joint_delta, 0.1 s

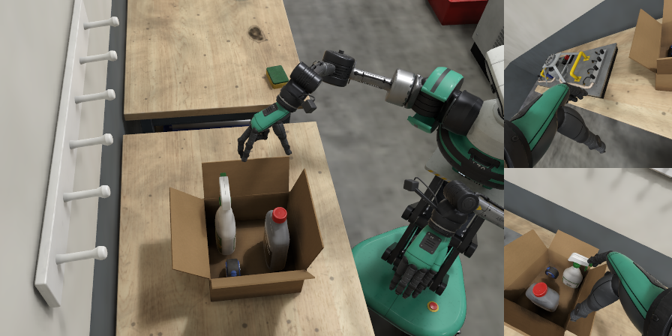R joints 108 72 -70 87 70 -88 59, 547 -453 348, 22 24 -95, 74 -67 0, 96, tips 15 -12 123, 24 105 124, 6 106 125, -10 40 66, -22 39 59. L joints 99 12 -65 76 55 -97 54, 582 -11 297, 0 0 -100, -100 0 0, 96, tips 15 12 123, 21 -106 124, 4 -106 125, -13 -107 122, -28 -104 102. Torso joints 290. Camera 1262 8 1376, -50 -35 -79, -61 79 4

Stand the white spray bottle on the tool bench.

R500497500496499501498500t500500500i500499500m499500500r500500500l500500500
